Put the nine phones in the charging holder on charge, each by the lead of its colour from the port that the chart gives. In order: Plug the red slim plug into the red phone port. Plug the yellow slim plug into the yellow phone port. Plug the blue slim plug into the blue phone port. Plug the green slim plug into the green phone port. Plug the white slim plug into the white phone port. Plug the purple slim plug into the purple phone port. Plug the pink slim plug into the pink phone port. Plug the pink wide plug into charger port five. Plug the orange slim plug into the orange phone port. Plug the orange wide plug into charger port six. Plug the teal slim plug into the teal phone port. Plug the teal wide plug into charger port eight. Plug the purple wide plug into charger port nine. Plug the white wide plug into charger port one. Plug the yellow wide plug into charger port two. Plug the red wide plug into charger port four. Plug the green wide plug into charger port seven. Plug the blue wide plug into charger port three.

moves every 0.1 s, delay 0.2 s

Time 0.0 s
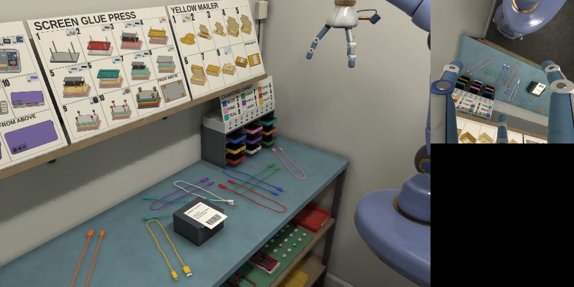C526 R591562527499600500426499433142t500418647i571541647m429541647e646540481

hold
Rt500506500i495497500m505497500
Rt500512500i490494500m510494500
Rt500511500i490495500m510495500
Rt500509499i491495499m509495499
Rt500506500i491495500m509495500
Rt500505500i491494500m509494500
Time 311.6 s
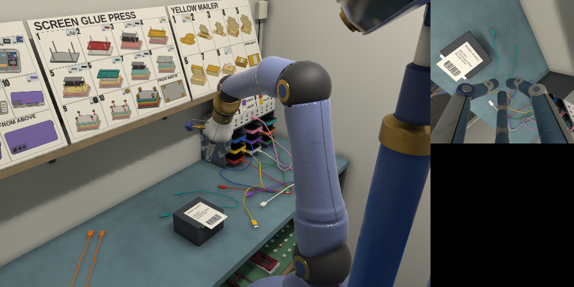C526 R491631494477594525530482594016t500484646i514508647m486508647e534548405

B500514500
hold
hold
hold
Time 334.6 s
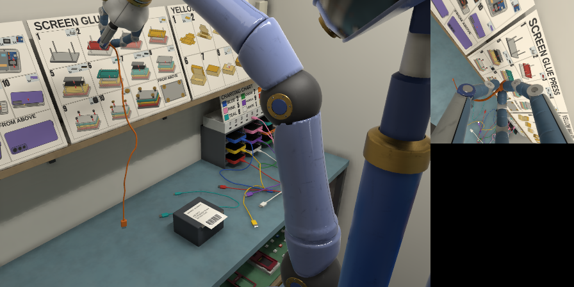C526 R438535453443565551533462586010t500486646i509505643m488507646e527546387

hold
hold
hold
hold
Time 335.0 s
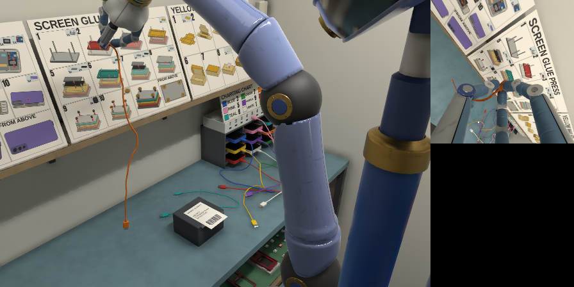C526 R438535453443565551533462586010t500486646i509505643m488507646e527546387

hold
hold
hold
hold
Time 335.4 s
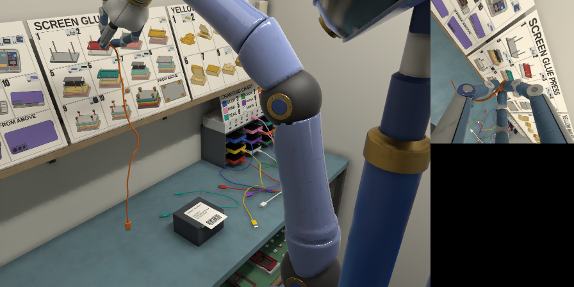C526 R438535453443565551533462586010t500486646i509505643m488507646e527546387

hold
hold
hold
hold
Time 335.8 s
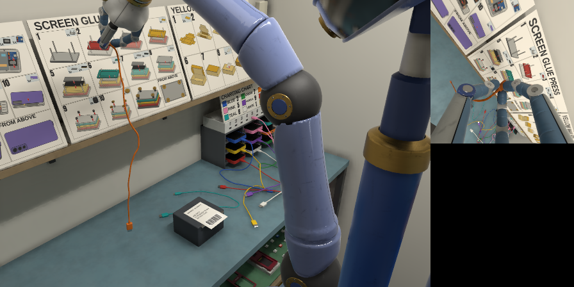C526 R438535453443565551533462586010t500486646i509505643m488507646e527546387

hold
hold
hold
hold
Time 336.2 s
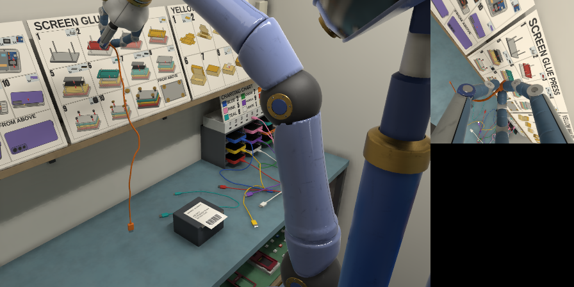C526 R438535453443565551533462586010t500486646i509505643m488507646e527546387

hold
hold
hold
hold
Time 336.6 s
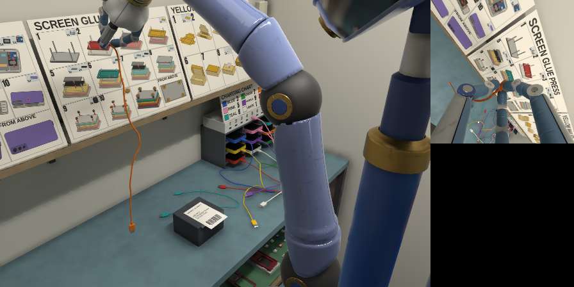C526 R438535453443565551533462586010t500486646i509505643m488507646e527546387

hold
hold
hold
hold
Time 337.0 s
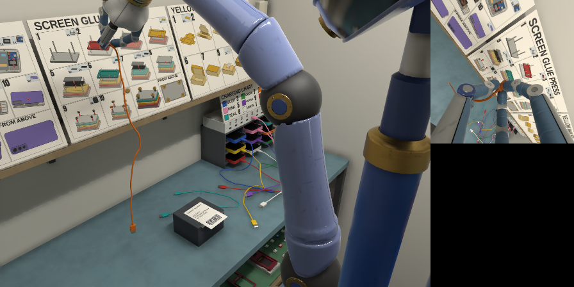C526 R438535453443565551533462586010t500486646i509505643m488507646e527546387

hold
hold
Rt500504498m503495497 B500496500
B500489500
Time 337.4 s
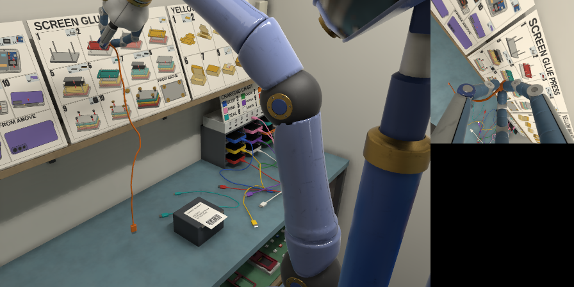C526 R438535453443565551533462586010t500486646i509505643m488507646e527546387

B500482500
B500476500
B500470500
B500464500
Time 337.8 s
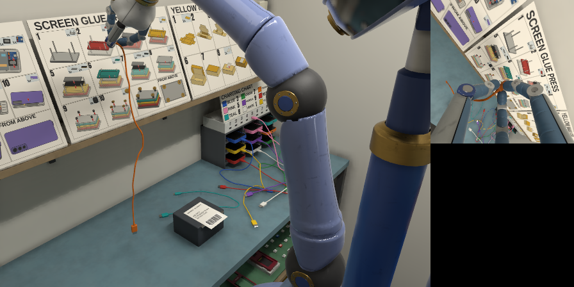C526 R443535459443565551533462586010t500486646i509505643m487507646e532546392

B500458499
B500454499
B500450500
B500446500
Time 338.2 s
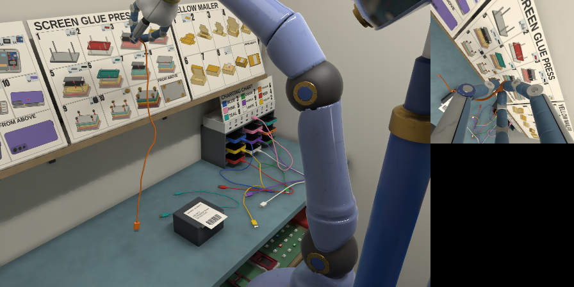C526 R455535473443565551533462586010t500486646i509505643m487507646e544546406

B500443500
B500441500
B500440500
B500440499
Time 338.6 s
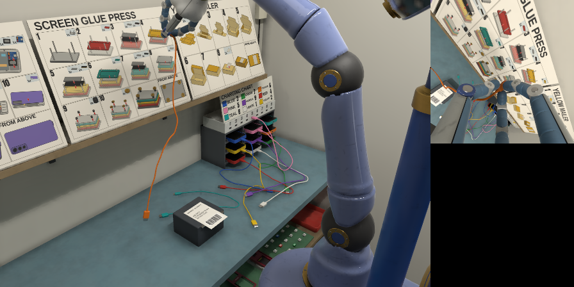C526 R474535494443565551533462586010t500486646i509505643m487507646e560546425

B500440499
B500441500
B500444500
B500446500
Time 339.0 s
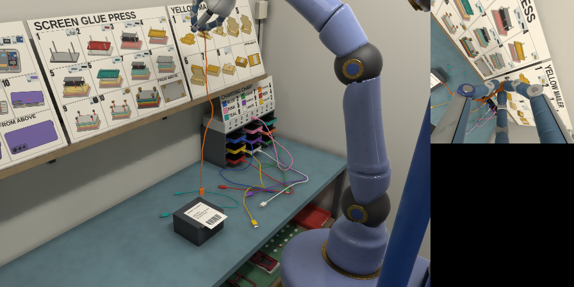C526 R489535512443565551534462586010t500486646i509505643m487507646e578546445

B500449500
B500454500
B500459499
B499464499
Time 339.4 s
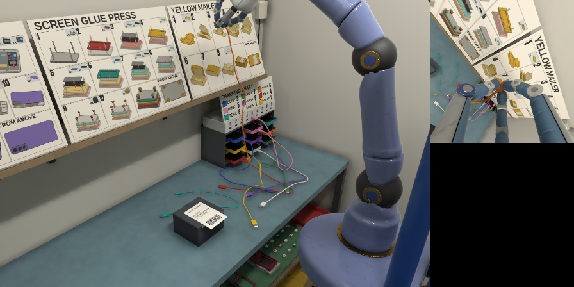C526 R504535529443565551534462586010t500486646i509505643m487507646e593546462

B500469500
B500475500
B500482500
B500489500
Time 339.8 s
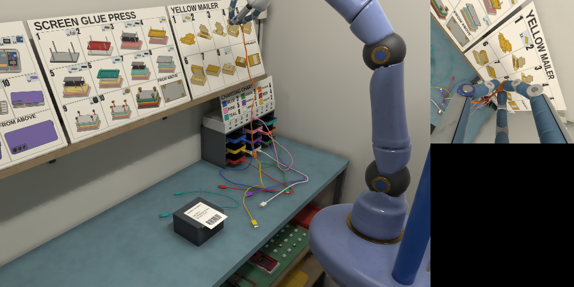C526 R514535540443565551534462586010t500486646i509505643m487507646e602546472

hold
hold
hold
hold
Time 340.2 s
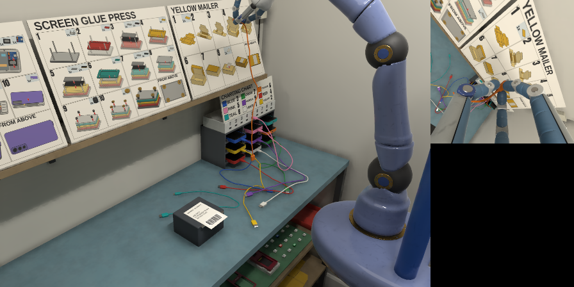C526 R515535541443565551534462586010t500486646i509505643m487507646e604546474

hold
hold
hold
hold
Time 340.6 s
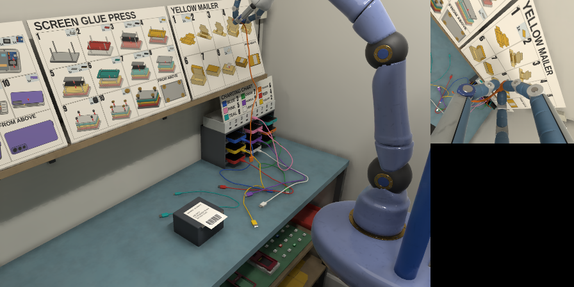C526 R515535541443565551534462586010t500486646i509505643m487507646e604546474

hold
hold
hold
hold
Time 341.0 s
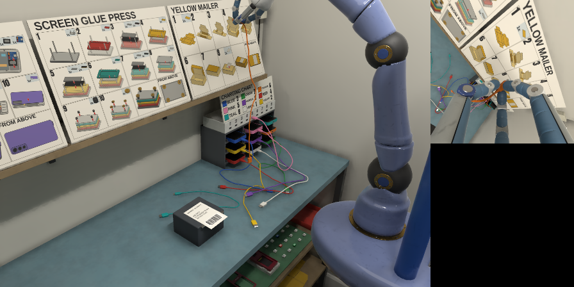C526 R515535541443565551534462586010t500486646i509505643m487507646e604546474

hold
hold
hold
hold
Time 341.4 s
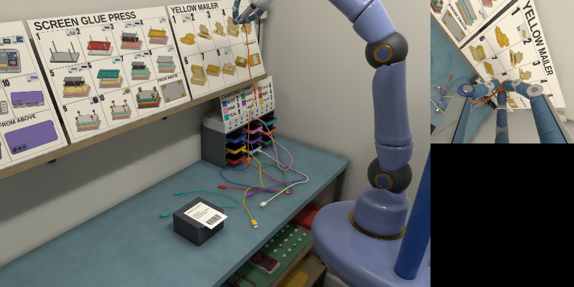C526 R515535541443565551534462586010t500486646i509505643m487507646e604546474

hold
hold
Rm504496498
hold
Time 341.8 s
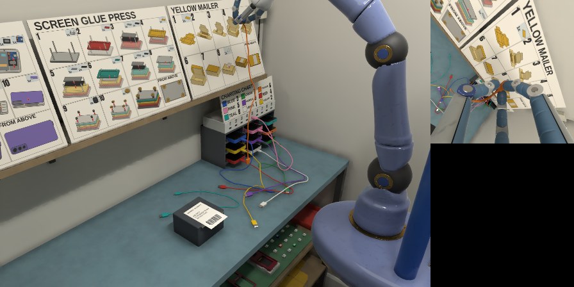C526 R515535541443565551534462586010t500486646i509505643m487507646e604546474

hold
hold
hold
hold
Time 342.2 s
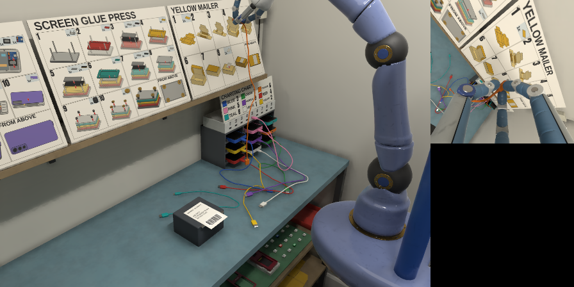C526 R515535541443565551534462586010t500486646i509505643m488507646e604546474

hold
hold
hold
hold
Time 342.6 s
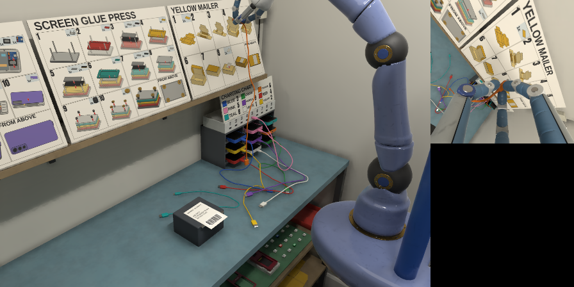C526 R515535541443565551534462586010t500486646i509505643m488507646e604546474

hold
hold
hold
hold
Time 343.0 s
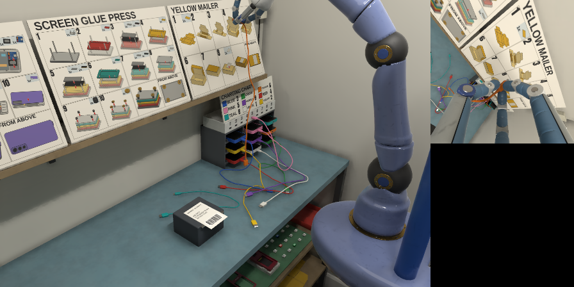C526 R515535541443565551534462586010t500486646i509505643m488507646e604546474

hold
hold
hold
hold
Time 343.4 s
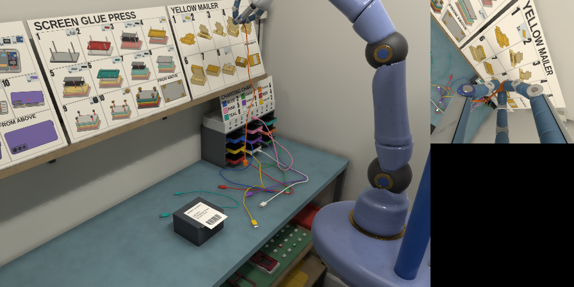C526 R515535541443565551534462586010t500486646i509505643m488507646e604546474

hold
hold
hold
hold
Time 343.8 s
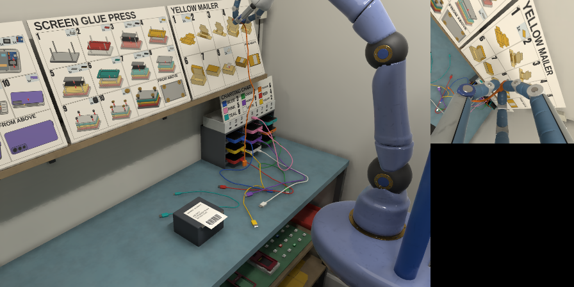C526 R515535541443565551534462586010t500486646i509505643m488507646e604546474

hold
hold
hold
hold
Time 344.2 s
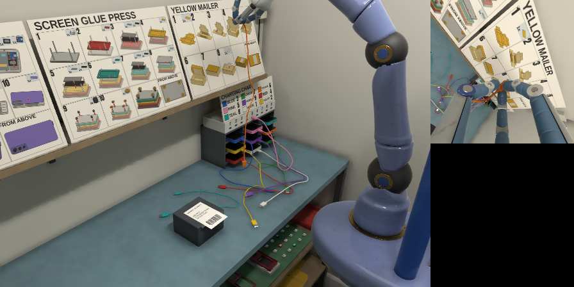C526 R515535541443565551534462586010t500486646i509505643m488507646e604546474

hold
hold
hold
hold
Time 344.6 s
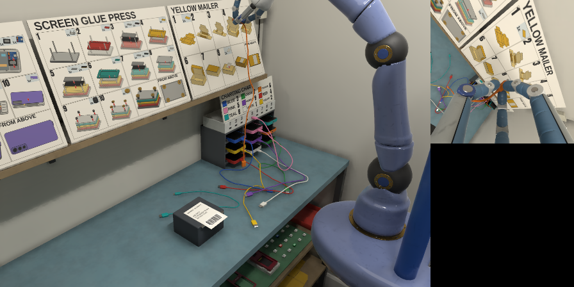C526 R515535541443565551534462586010t500486646i509505643m488507646e604546474

hold
hold
hold
R505501501
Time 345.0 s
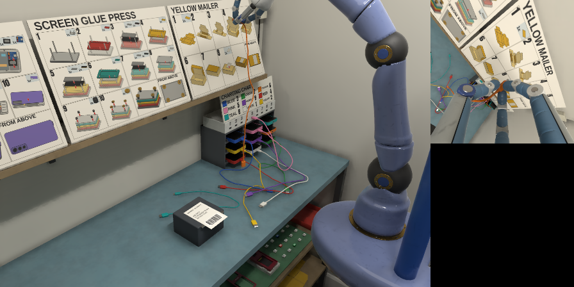C526 R515535541443565551534462586010t500486646i509505643m488507646e604546474

R510502502499500499500
R515503503498500498500
R519505504498500498500
R525507504498500498500
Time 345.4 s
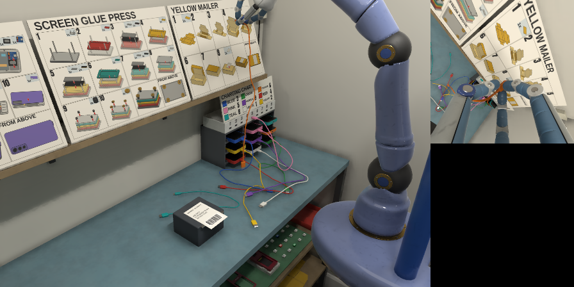C526 R519536542444566550533462587010t500486646i509505643m488507646e606545473

R530508505497500497500
R532509506497500496500t500505498i499500500m504495498
R532509507497500496500i498499499m505494497
R534508507497500497500t500507497i497498498m507493496
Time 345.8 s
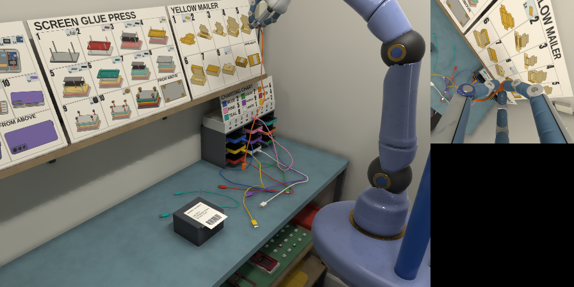C526 R532540544447570548531464588009t500486646i509505643m488507646e613544469

R534509508497500497500t500505498i499499500m506494497
R533509509497500497500t500506497i498499499m507493496
R533508511498500497500t500507497i498499499m508492495
R533507513t500506497i499499499m506493496
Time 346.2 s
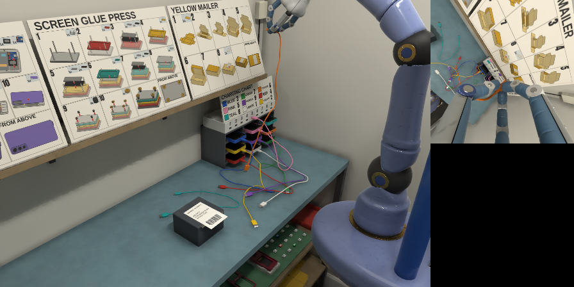C526 R547544548449574545530467589007t500487646i507504643m488507646e618544465

R532507514499500498500t500504498i503502502m502495498
R531507515
R531506517499501500500
R531505518
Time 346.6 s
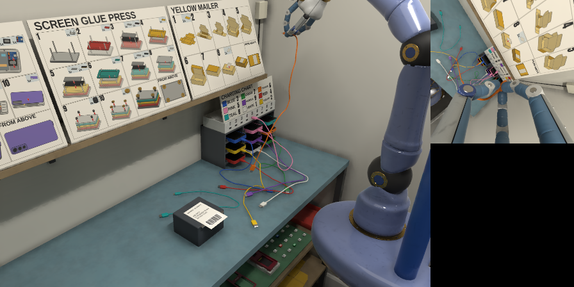C526 R561547554451575544529467590009t500487646i508504643m487507646e621544463

R529506520500500500500
R528506522501500501500
R527505522502500501500
R527504523502500501500
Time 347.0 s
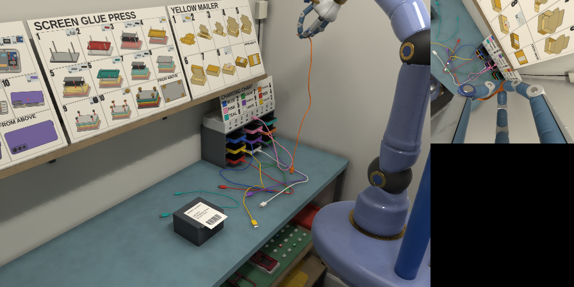C526 R576550564450574544530467590009t500487646i509505644m487507647e621544465

R525504526502501502500
R523505528502501503500
R521504528503500503500t500503499m505495498
R518504530503500503500
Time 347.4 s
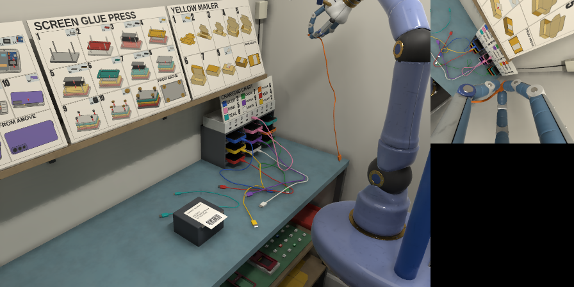C526 R587552575448571546531465588009t500487646i509505644m487507647e619544472

R515504532503501503500m505494497
R511504532503502503500i499499499
R508503530503502503500t500505498i498499499m506494496
R504503528t500506497i497498498m507493495
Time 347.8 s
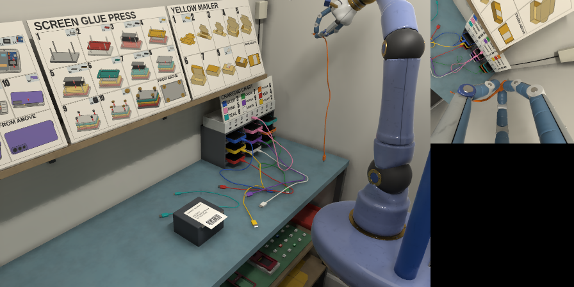C526 R594553589445567550533463587009t500486646i508505644m488507647e617546483

R501503525502501501500t500508496i496498497m508492494
R500502520502502501500t500509496i496497497m509492494
R500501516t500509495i496497497m510491493
R500501513501501501500t500506497i501501501m506493496
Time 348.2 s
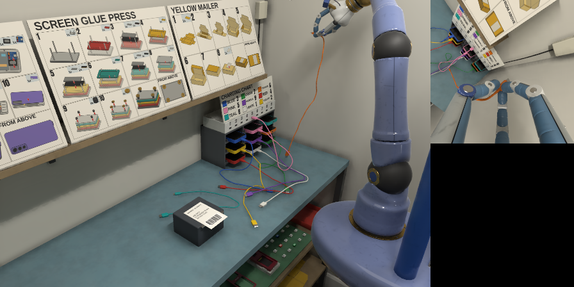C526 R594555598445566552535462585006t500487646i505503641m489507646e616549493

R500501509i502502502m505492496
R500499504
R500499501i501501501
Rt500504498i502501501m503493497
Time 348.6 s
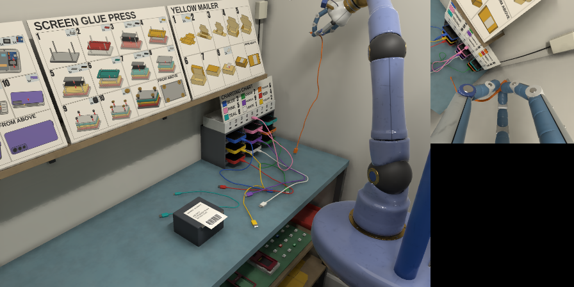C526 R594555602445565553536462585006t500487646i506504642m489507646e616551498

Rt500503498i503501501m502494498
hold
hold
hold
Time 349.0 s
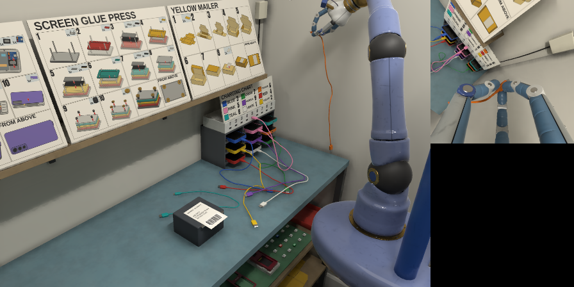C526 R594555602445565553536462585009t500486646i508505643m488507646e616551497

hold
hold
hold
hold
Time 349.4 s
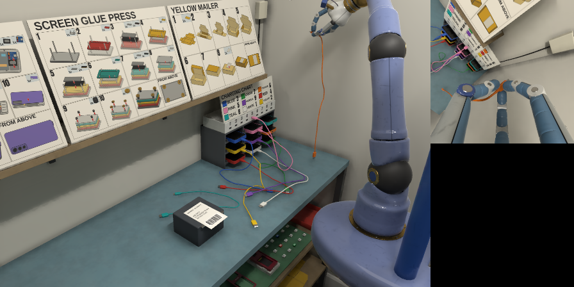C526 R594555602445565553536462585010t500486645i509505643m488507646e616551497

hold
hold
hold
hold
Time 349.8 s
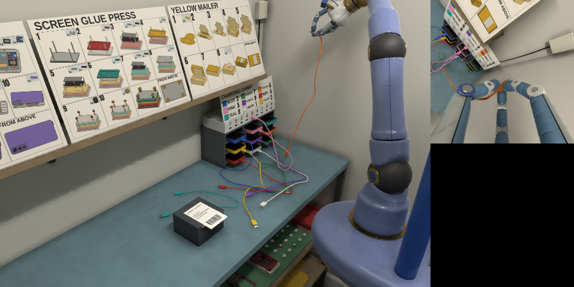C526 R594555602445565553536462585010t500486645i509505643m487507646e616551497

hold
hold
hold
hold
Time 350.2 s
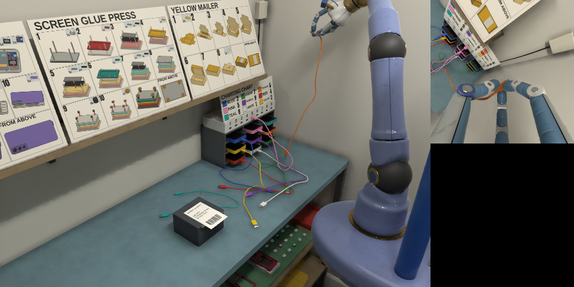C526 R594555602445565553536462585010t500486645i509505643m487507646e616551497

hold
hold
hold
hold
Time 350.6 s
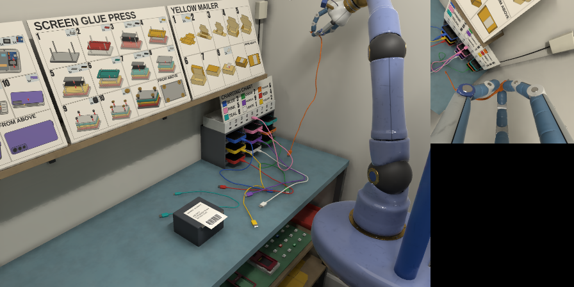C526 R594555602445565553536462585010t500486645i509505643m487507646e616551497

hold
hold
hold
hold
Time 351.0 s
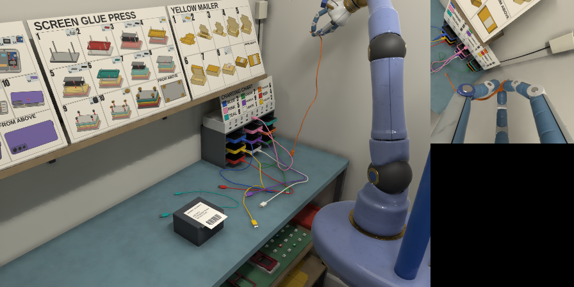C526 R594555602445565553536462585010t500486645i509505643m487507646e616551497

hold
hold
hold
hold
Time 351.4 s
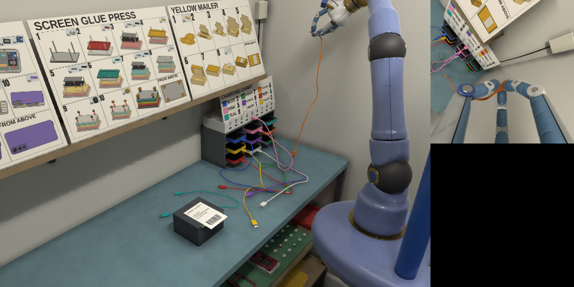C526 R594555602445565553536462585010t500486645i509505643m487507646e616551497

hold
hold
hold
hold
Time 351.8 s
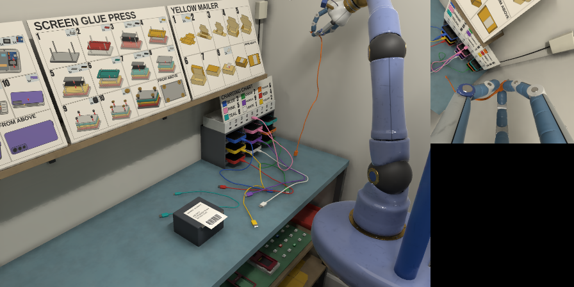C526 R594555602445565553536462585010t500486645i509505643m487507646e616551497

hold
hold
hold
hold
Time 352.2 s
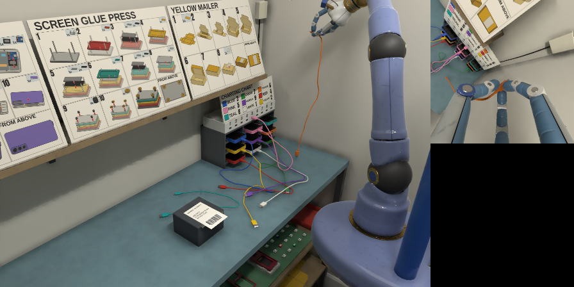C526 R594555602445565553536462585010t500486645i509505643m487507646e616551497

hold
hold
hold
hold
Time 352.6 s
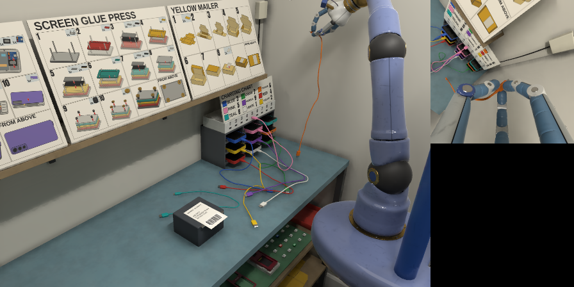C526 R594555602445565553536462585010t500486645i509505643m488507646e616551497

hold
hold
hold
Rt500503499m504496497
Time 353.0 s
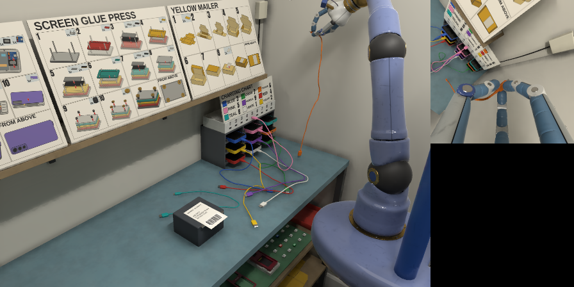C526 R594555602445565553536462585010t500486645i509505643m488507646e616551497

hold
hold
hold
hold
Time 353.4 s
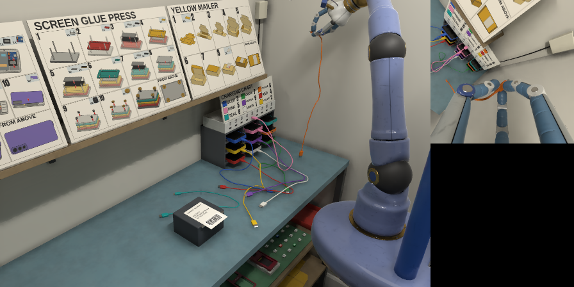C526 R594555602445565553536462585010t500486646i509505643m488507646e616551497

hold
hold
hold
hold
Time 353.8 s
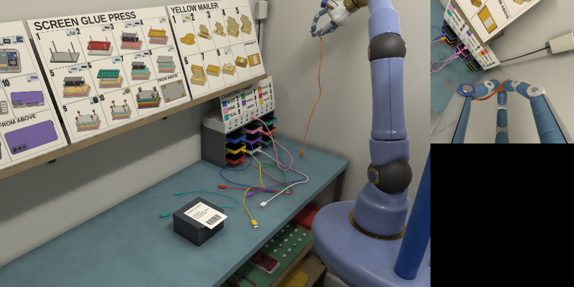C526 R594555602445565553536462585010t500486646i509505643m488507646e616551497

hold
Rt500505498m503495498
hold
hold
